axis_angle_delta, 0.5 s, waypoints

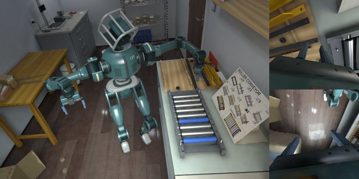R 278 -420 201, 0 0 -100, 0 100 0, 110. L 294 530 120, -6 9 -99, 57 -81 -11, 39. Base. Camera 1250 -288 972, -76 22 -61, 37 92 -12

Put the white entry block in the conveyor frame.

right position: 0.0 0.0 0.0
left position: -4.9 13.5 0.0; rotation: -0.05 -0.02 -1.00 26.1
base: 0.0 0.0 0.0
